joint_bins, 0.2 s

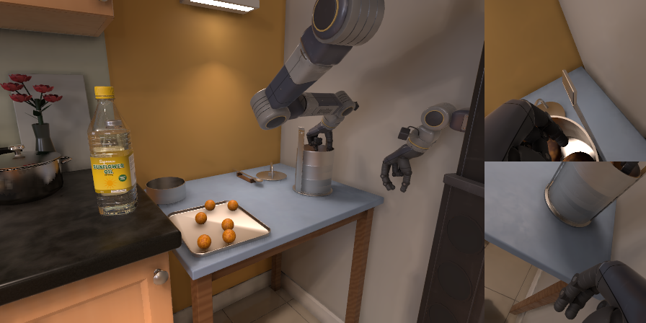R joints -24 -31 -6 125 -10 -68 15, 259 -105 107, -16 -5 -99, 95 26 -17, 25, tips 15 26 124, 23 67 125, 6 67 125, -10 40 66, -21 39 59. L joints 17 51 -86 82 9 -76 97, 556 6 162, 15 -20 -97, -92 -38 -7, 31, tips 15 -14 124, 15 -77 125, 6 -43 68, -10 -42 60, -21 -40 55. Torso joints 696. Base. Camera -450 499 403, 95 -16 -26, -17 -99 0

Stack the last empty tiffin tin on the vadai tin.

128 128 128 128 128 128 128 67 128 128 128 128 128 128 128 128 128 128 128 128 128 128 128 128 140 133 140 139 111 125 110 128 131 128 128 124 128 128 128 131 128 128 129 128 129 131 128 128 128 128
